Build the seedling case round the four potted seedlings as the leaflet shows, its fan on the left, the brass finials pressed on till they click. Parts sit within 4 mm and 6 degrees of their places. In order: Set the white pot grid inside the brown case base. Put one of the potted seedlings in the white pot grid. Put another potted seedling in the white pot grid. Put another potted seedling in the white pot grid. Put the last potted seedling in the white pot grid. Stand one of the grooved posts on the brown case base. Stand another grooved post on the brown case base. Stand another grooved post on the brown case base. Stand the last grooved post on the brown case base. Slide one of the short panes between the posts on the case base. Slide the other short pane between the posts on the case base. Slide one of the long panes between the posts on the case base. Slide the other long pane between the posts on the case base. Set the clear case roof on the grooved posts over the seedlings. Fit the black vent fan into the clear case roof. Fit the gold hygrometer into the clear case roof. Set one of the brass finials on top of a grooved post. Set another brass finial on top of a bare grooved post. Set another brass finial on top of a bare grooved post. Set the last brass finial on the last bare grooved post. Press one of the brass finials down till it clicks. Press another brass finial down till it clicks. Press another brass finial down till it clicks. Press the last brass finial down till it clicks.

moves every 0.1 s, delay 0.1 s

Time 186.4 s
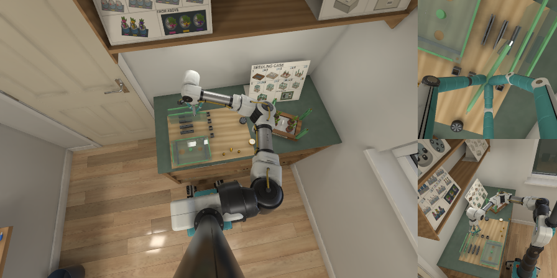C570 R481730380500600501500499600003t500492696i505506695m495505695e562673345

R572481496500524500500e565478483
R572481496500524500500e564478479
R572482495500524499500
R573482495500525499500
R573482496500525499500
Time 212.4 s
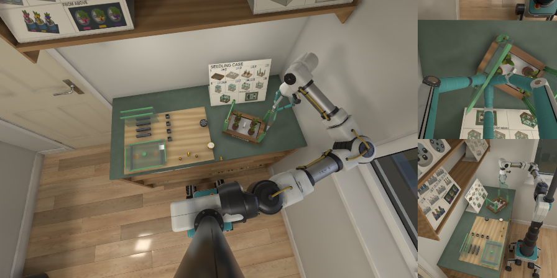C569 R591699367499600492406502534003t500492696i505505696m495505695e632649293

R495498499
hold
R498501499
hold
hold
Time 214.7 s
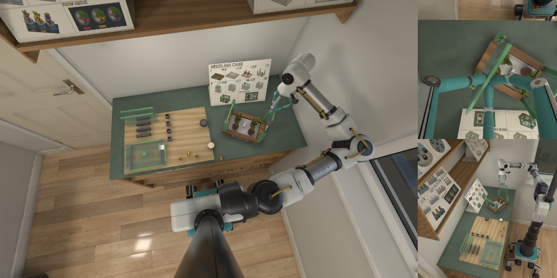C569 R589701367499600491406502534003t500492696i505505696m495505695e631650294

R500505499
R499498498
R499498499
hold
hold
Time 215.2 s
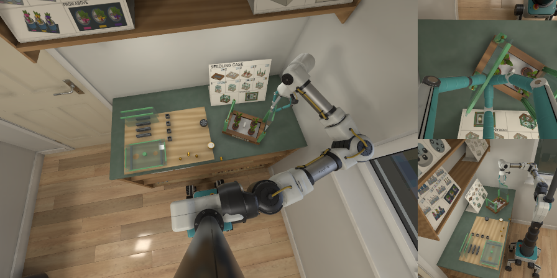C569 R590702367499600491406502534002t500492696i505505696m495505695e632650294

R499498499
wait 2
R499496499
R500491499
R502489498
R505489496
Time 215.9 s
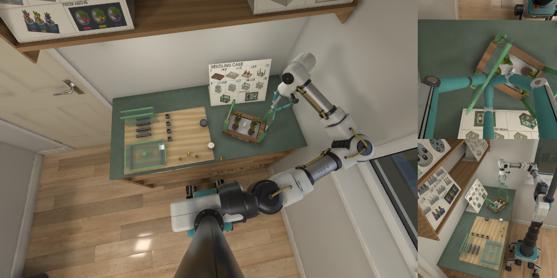C569 R590700367499600491406502534002t500492696i505505696m495505695e631650294

R506493495
hold
hold
hold
R499498499
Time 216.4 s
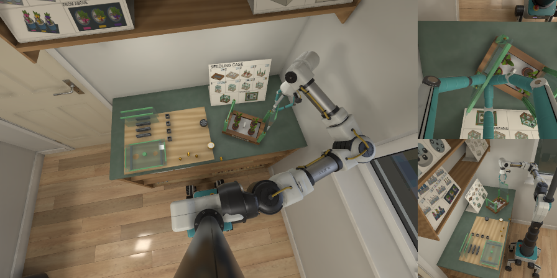C569 R592699367499600491406502534002t500492696i505505696m495505695e632650293

hold
R498498499
R496498499
R493498499500501500500
R492498499
R493499499
R495500499
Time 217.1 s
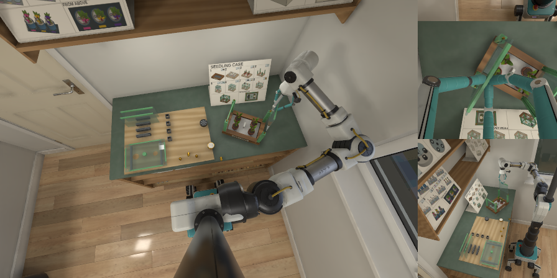C569 R590698367499600491406502534002t500492696i505505696m495505695e631649294

R497501499
R498501499
R499501499
hold
R499500498
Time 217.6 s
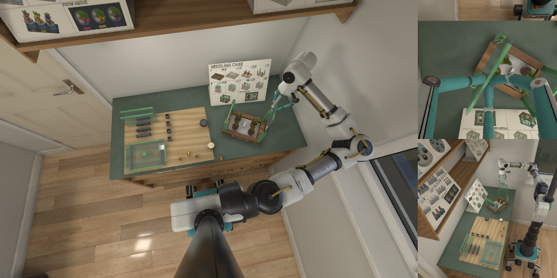C569 R589699367499600491406502534002t500492696i505505696m495505695e631650294

hold
hold
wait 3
R498499498
R498501498
R498503499
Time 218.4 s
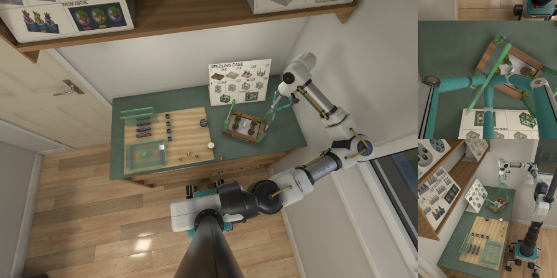C569 R589700367499600491406502534002t500492696i505505696m495505695e631650294

R499504500
R500504501
R500504500
R500504499
R499505499
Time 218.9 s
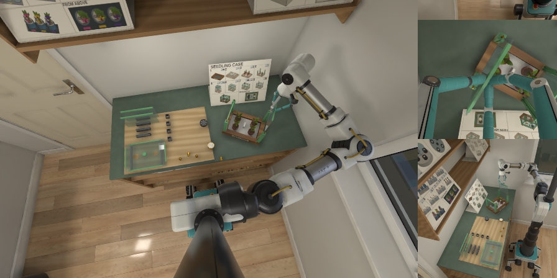C569 R589702367499600491406502534002t500492696i505505696m495505695e631650294

R499505498
hold
R499501499
hold
R499499499
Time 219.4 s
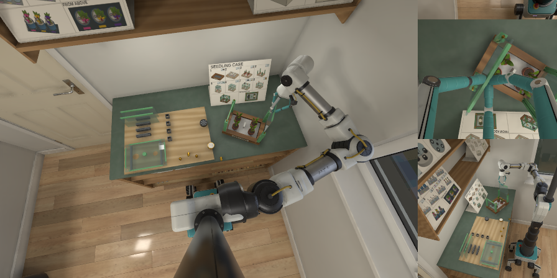C569 R590704367499600491406502534002t500492696i505505696m495505695e632651294

hold
hold
R498505497501500500500
R497515494503500499500
R496527492504500498500
R496535491504500498500
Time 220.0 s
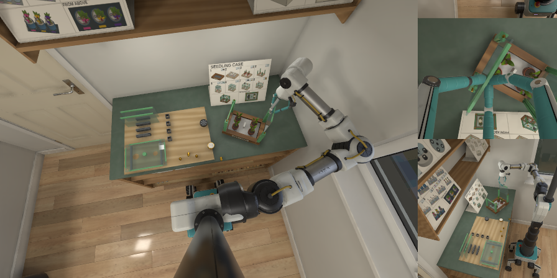C569 R589707367499600492406502535002t500492696i505505696m495505695e632651293

R496541493503500498500
R497544495502500499500
R498544497
R499544498
R499538498
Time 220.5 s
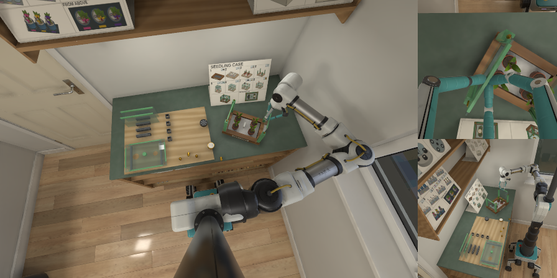C569 R589724365501600495406503535002t500492696i505505696m495505695e634654289

R499530498
R499519498
R499509499
R499503499
hold
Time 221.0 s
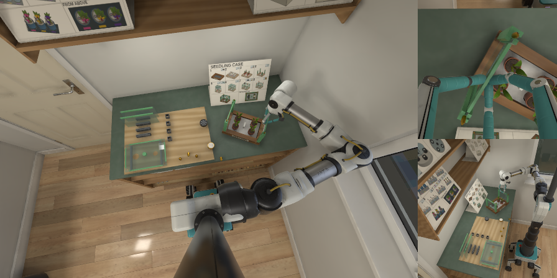C569 R589734365501600496406502535002t500492696i505505696m495505695e634656289

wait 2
Rt500511496i493492497m507492496
Rt500503499i498498499m502498499
Rt500499500i501500500m499500500
Rt500499500i501501500m499501500
Rt500499500i502501500m498501500
